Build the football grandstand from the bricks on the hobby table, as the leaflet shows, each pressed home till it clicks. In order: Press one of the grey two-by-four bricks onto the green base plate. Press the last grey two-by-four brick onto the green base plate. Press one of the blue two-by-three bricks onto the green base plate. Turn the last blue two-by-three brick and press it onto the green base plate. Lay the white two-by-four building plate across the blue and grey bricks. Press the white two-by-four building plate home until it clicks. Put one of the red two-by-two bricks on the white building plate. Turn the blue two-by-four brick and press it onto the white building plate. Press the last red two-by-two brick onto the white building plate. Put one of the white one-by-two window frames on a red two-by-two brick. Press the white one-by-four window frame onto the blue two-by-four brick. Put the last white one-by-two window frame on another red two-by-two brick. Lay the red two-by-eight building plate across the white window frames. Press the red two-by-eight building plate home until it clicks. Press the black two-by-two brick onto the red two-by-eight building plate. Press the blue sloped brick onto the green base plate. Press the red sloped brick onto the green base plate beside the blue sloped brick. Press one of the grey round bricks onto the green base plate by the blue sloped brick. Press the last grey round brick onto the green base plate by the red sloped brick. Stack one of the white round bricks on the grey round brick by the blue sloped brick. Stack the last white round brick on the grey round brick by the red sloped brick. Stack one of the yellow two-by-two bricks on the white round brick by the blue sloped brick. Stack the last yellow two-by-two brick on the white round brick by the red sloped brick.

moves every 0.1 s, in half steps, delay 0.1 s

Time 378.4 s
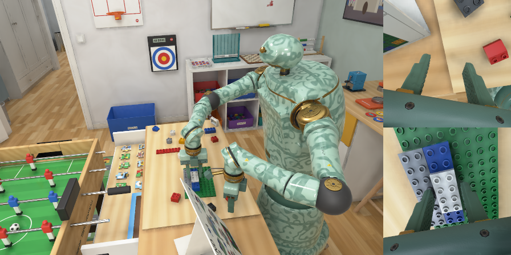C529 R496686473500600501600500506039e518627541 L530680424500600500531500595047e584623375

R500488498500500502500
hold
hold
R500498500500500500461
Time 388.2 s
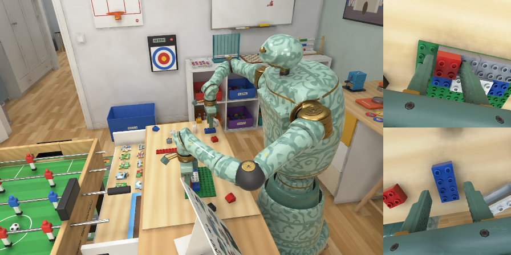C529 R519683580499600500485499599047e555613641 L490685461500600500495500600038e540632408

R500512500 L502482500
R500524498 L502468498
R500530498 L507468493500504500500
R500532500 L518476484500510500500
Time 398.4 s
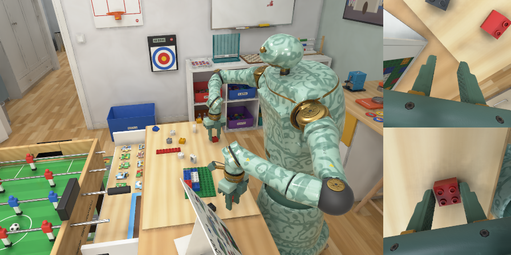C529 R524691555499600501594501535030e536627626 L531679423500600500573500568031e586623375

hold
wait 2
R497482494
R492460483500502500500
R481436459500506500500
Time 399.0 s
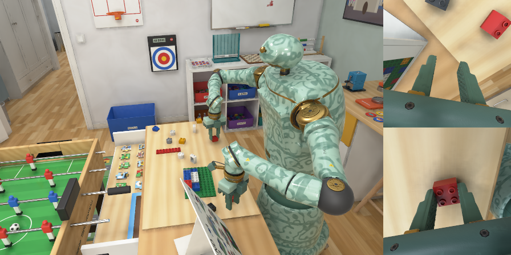C529 R523687554499600501594501535030e534625624 L531679423500600500573500568031e586623375

R469422438500508500500
R459436421500508500500
R454462410500510500500
R452484406500512500500
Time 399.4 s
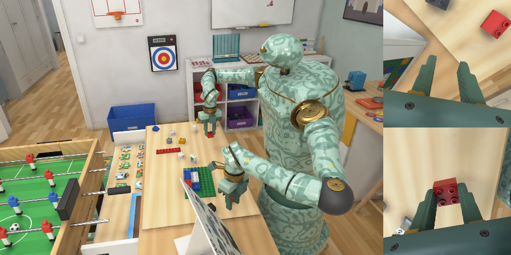C529 R516675540499600501596500529030e525621613 L531679423500600500573500568031e586623375

R451494406498512502500
R451498406498510502500
R451500406498510502500
R451502406498512502500
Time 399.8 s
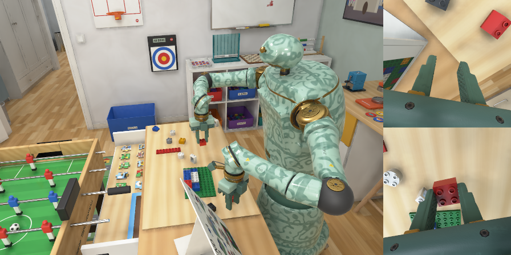C529 R504674516500600501598500520030e513620587 L531679423500600500573500568031e585623375

R451500406498512502500
R451500406500512502500e494504399
R451500406500512502500
R455502416498510502500
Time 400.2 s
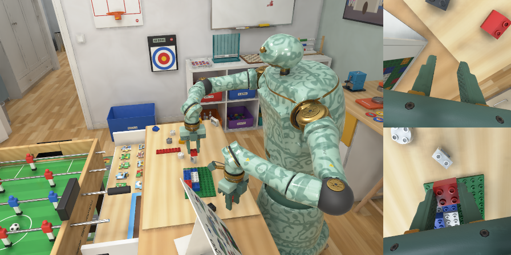C529 R493674495500600502599499510030e512620564 L531679423500600500573500568031e585623375

R463502433498508504500
R475504459
R486508478500502502500
R493516493
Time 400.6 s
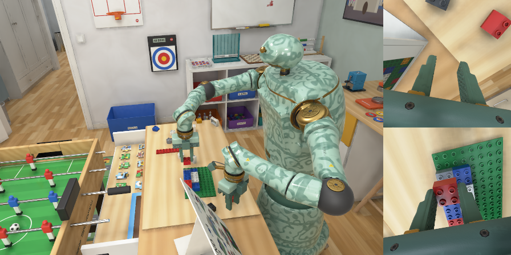C529 R487674484499600501600501506030e514619551 L531679423500600500573500568031e585623375

R498520500
R500512502
hold
hold
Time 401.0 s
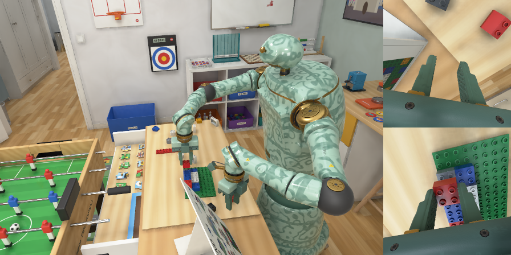C529 R487677484499600501600501506030e514621551 L531679423500600500573500568031e586623375

hold
hold
R500500502
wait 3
R502506500
R502512502
R502518502
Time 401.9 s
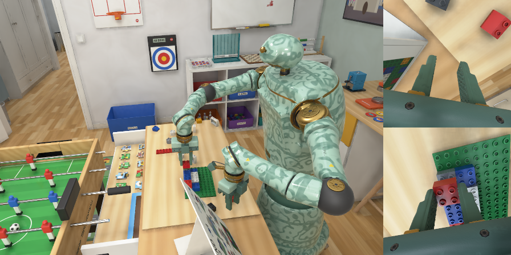C529 R487679485499600501600501506030e514622551 L531679423500600500573500568031e586623375

R500520500
R500520498
R502516498
R502512498
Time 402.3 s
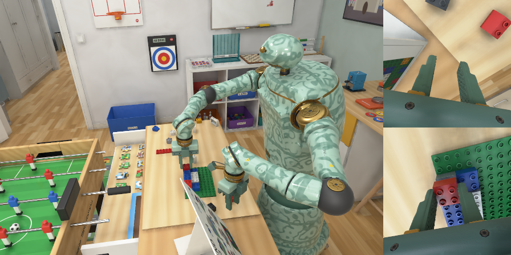C529 R487683484499600501600501506030e515624551 L531679423500600500573500568031e586623375

R500508500
R500508500
R500512500
R500518500
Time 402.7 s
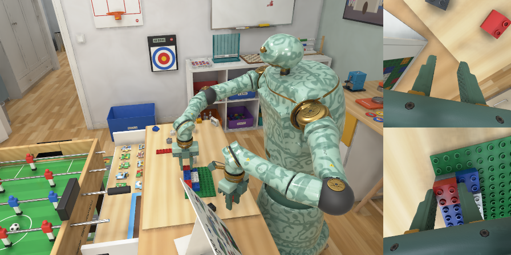C529 R487685484499600501600501507030e515625550 L531678423500600500573500568031e586623375

R500520500
L500500500
hold
hold
hold
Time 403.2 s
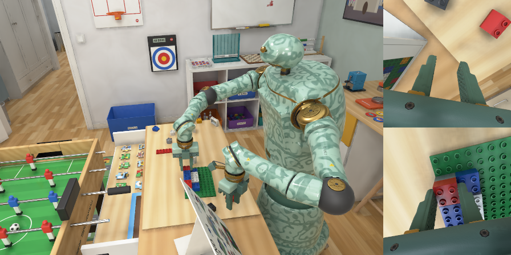C529 R487685484499600501600501506030e515625550 L531679423500600500573500568031e586623375

R500510502
R500502502500500500510
R500500500500500500508
R500500500
hold
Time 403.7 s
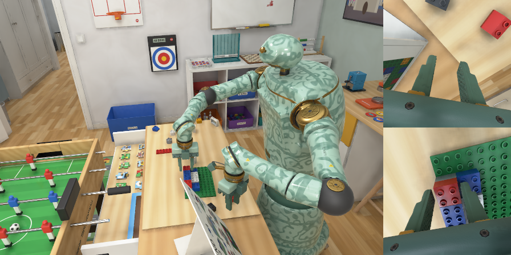C529 R487685484499600501600501506038e515625550 L531679423500600500573500568031e586623375

R502496500
R500482500
R502468504 L500496502
R506466515500498500500 L496482514
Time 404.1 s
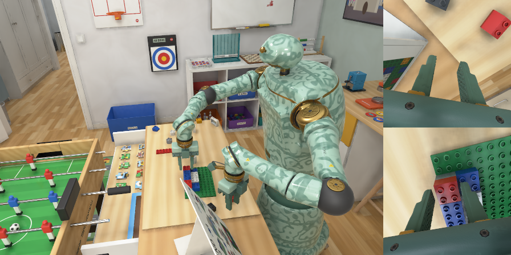C529 R487682485499600501600501506038e514623551 L530678423500600500573500568031e585623375

R512474532500496500500e491494539 L491468529
R519486559500494500500e490504571 L479466556
R530496586500490500493 L468472581
R536500605500488500500 L460484598
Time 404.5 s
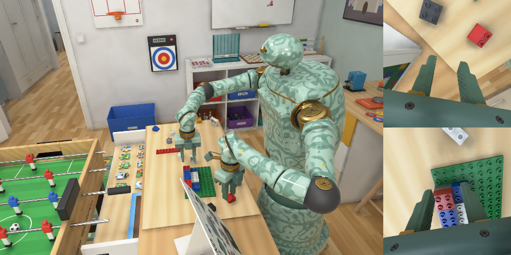C529 R490678494498600501599502510038e513623560 L527672432500600500573500568031e578623377

R539500613500488498500 L458494606e394520562
R541500615502488498500 L457498610e399518573
R543502616502486498500 L457498610
R543500618502486498500 L459498608
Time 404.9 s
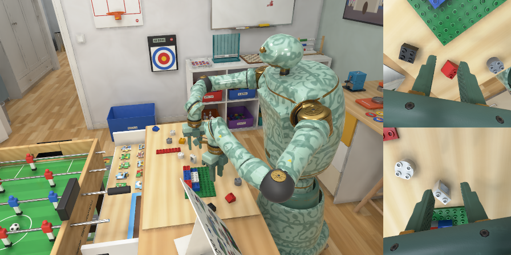C529 R500678521498600500598502521033e515622592 L516671458500600500573500568031e550626395

R543502618502488498500 L459500608
R543502616500488498500 L457500610e432504597
R543500616500486498500 L455500610e440506602
R543500618502486500500 L457500610e450504603
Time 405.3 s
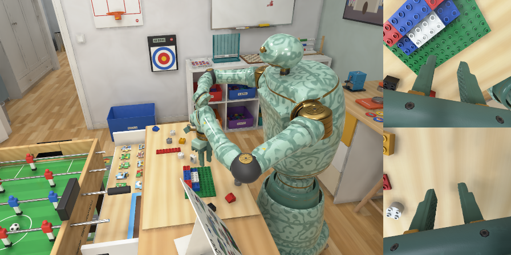C529 R509678547498600500595502531031e527620617 L507671482500600500573500568031e534626416

R541500617502486498500 L458504606e462504604
R543500618502486498500 L460516600e474514602
R543500616502488498500 L466530589
R541500615502488498500 L475534563
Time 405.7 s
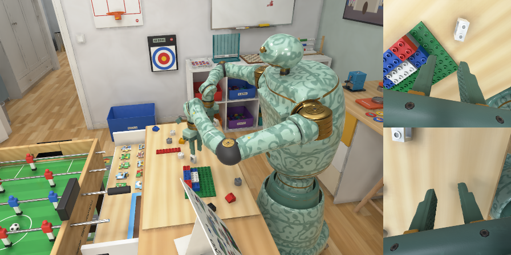C529 R517678570499600500592501539031e543617633 L499674502501600500573500568031e528627434

R541500613502486500500 L484528536
R540500605502488500500 L492516515
R535500595500490498500 L498506504
R524500569500492498500
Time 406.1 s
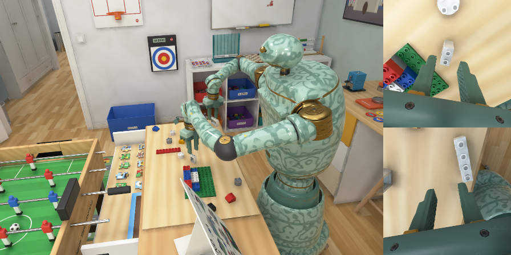C529 R525678593499600500588501548031e570613646 L496678510500600500573500568031e527631444

R513500542502496500500
R506500519502498500500
hold
hold
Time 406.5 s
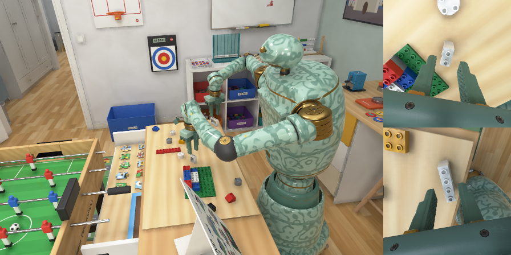C529 R528678602499600500586501551031e582611648 L496679510500600500573500568031e528631444

hold
hold
hold
R502498498
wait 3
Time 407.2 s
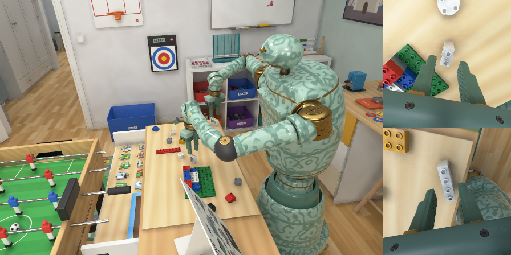C529 R528678601499600501586501551031e582611648 L496679510500600500573500568031e528631444

L500512500500502500500
L500524500
L502532500500502500500
L502532500
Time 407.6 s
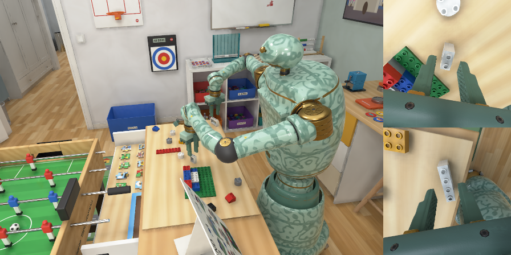C529 R528678601499600501586501551031e582611648 L496682510500600500574500567031e528633444

L502522500
L500510498
hold
hold
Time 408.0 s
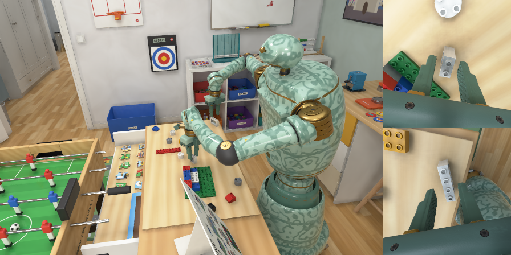C529 R528678601499600501586501551031e582611648 L496687510500600500574500567031e529636445

L500498500500500500468
hold
hold
L502500500
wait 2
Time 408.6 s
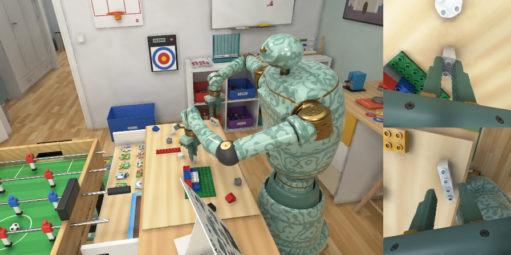C529 R528678601499600501586501551031e582611648 L496687510500600500574500567014e529636445

L501482490500496500500
L499460478500488500500
L494434449500474500500
L491420420500460500500
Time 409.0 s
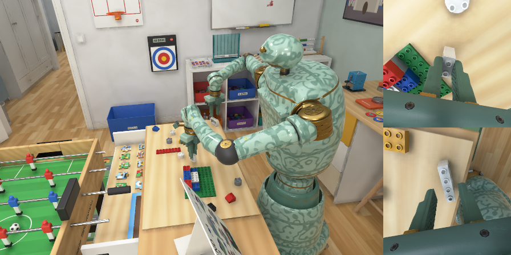C529 R528678601499600501586501551031e582611648 L495681506499600500570500572014e528634442

L490436396500448498500e510452411
L489462382500440498500e521468404
R500500498 L488482376500438498500e531478405
L488494378500440498500e536484414
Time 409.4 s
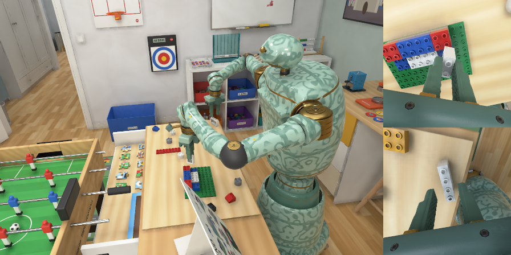C529 R528678601499600501586501551031e582611648 L493669483499600501535500594014e530623423

L488498392500446500500e537488428
L490500410498454500500e531492445
L495502441498470500500
L497506470498484500500
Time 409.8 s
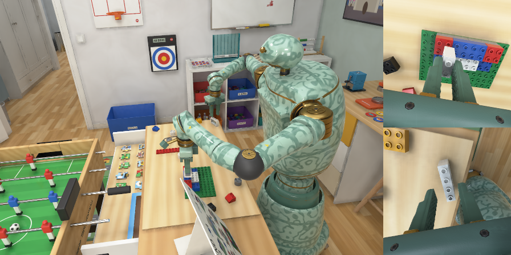C529 R528678601499600501586501551031e582611648 L490669460500600500496500600014e539621406

L499514488
L500518498
L502512500
hold
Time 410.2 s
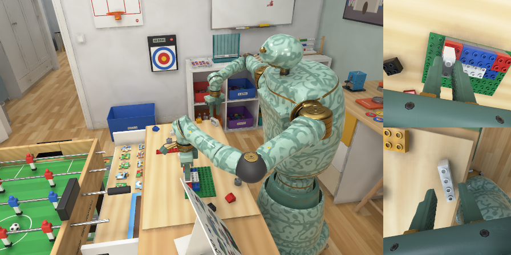C529 R528678601499600501586501551031e582611648 L490672458500600500494500600014e540622405

hold
hold
L500506500
L498512502500502500500
L500512502
